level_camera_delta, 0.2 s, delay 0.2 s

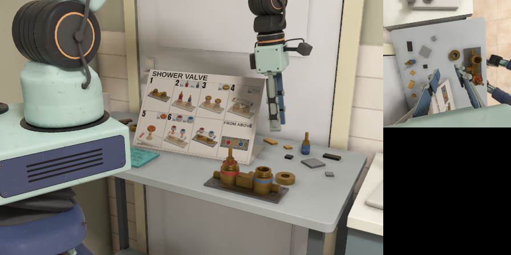R 207 306 984, 12 99 -5, -38 0 -93, 46. Base. Camera 450, 0 31 95, 100 1 0

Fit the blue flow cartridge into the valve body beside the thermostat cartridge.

R513501515501502501500 B500500500
